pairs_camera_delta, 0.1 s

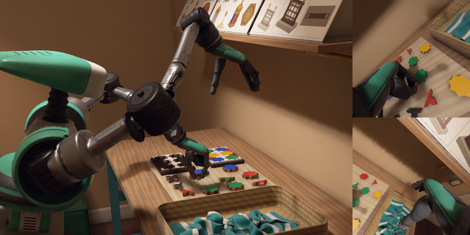R 160 -81 1403, 6 97 23, 97 -11 20, 96, tips 15 -12 123, 21 106 124, 4 106 125, -13 107 122, -28 104 102. L 75 191 1658, 7 97 22, -98 11 -19, 4, tips 15 -33 124, 16 -59 126, 6 -45 64, -9 -41 57, -22 -41 52. Base. Camera 636, -6 -97 -23

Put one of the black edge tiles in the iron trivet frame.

R: position x=+0 y=+1 z=+0 | L: position x=-22 y=-9 z=+46 rotation rx=-0.3 ry=-14.2 rz=-3.0 grip=-4 thumb thumb_x=+1 thumb_y=-12 thumb_z=-3 index index_x=+2 index_y=+12 index_z=-4 middle middle_x=+0 middle_y=+0 middle_z=-1 ring ring_x=-1 ring_y=-1 ring_z=-1 little little_x=+0 little_y=+0 little_z=+0 | base forward=+0 left=+0 turn_left=+0.0
